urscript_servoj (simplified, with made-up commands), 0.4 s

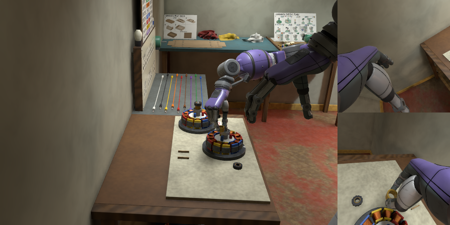R joints 49 60 -48 89 98 -57 -28, 450 -254 147, -16 19 -97, 72 69 2, 11, tips 15 28 124, 15 62 126, 7 45 63, -10 43 56. L joints 88 65 -50 124 71 -96 51, 420 242 414, 0 0 -100, -100 0 0, 96, tips 15 12 123, 21 -106 124, 4 -106 125, -13 -107 122. Torso joints 531. Base. Camera 645 870 684, 0 -92 -39, -100 0 1
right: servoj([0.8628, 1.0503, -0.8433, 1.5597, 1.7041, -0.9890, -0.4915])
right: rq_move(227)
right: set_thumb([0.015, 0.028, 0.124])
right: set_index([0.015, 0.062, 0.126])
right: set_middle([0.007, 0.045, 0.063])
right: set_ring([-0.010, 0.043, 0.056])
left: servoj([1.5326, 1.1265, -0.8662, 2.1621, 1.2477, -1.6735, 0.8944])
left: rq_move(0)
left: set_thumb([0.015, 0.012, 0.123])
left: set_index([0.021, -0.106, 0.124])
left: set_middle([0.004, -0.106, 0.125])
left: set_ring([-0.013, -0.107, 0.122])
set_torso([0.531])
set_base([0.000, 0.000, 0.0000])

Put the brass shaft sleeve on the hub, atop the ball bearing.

right: servoj([0.7650, 1.1935, -0.7585, 1.5350, 1.8772, -1.0260, -0.6876])
right: rq_move(255)
right: set_thumb([0.016, 0.040, 0.121])
right: set_index([0.017, 0.050, 0.122])
right: set_middle([0.007, 0.044, 0.063])
right: set_ring([-0.010, 0.042, 0.057])
left: servoj([1.5330, 1.1258, -0.8668, 2.1604, 1.2464, -1.6737, 0.8930])
